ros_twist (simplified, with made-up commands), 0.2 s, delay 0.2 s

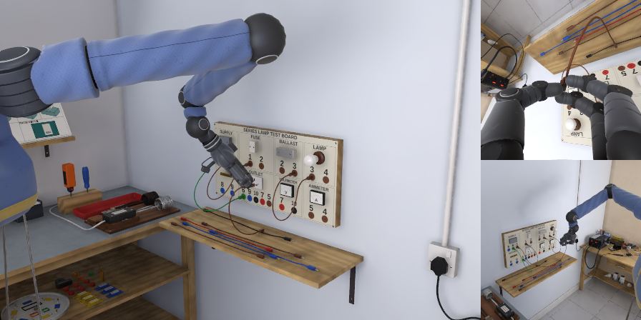R 685 -577 1103, 33 -53 -78, 86 51 2, 0, tips 0 -9 158, 15 17 162, -15 1 158. Base. Camera -831 -1059 1577, 92 31 -24, 32 -95 -1

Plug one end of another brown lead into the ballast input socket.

twist: {linear: {x: 0.214, y: 0.067, z: -0.038}, angular: {x: -0.06, y: 0.13, z: 0.55}}
gripper: {position: 0.000}
thumb: {thumb_x: 0.000, thumb_y: 0.019, thumb_z: -0.014}
index: {index_x: 0.000, index_y: -0.014, index_z: -0.010}
middle: {middle_x: 0.000, middle_y: -0.020, middle_z: -0.013}
cmd_vel: {linear: {x: 0.000, y: 0.000}, angular: {z: 0.00}}
